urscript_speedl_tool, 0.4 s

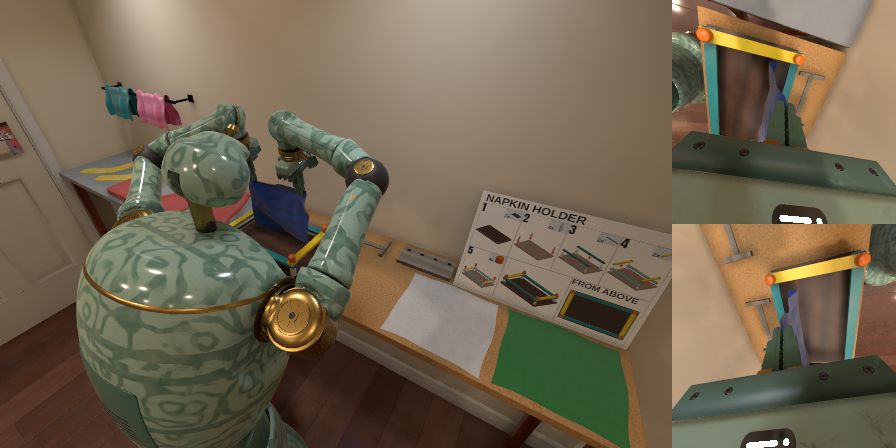R -111 443 824, 10 98 17, -50 20 -84, 2. L -284 450 932, 11 98 17, 50 -20 84, 2. Base. Camera 687, 0 57 82, 100 0 0

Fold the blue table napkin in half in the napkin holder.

speedl(in_tool([0.000, 0.050, 0.030, -0.06, 0.00, 0.00]), a=5) # right
rq_move(248) # right
speedl(in_tool([0.000, -0.049, 0.030, 0.04, 0.01, 0.01]), a=5) # left
rq_move(255) # left
set_base([0.000, 0.000, 0.000])
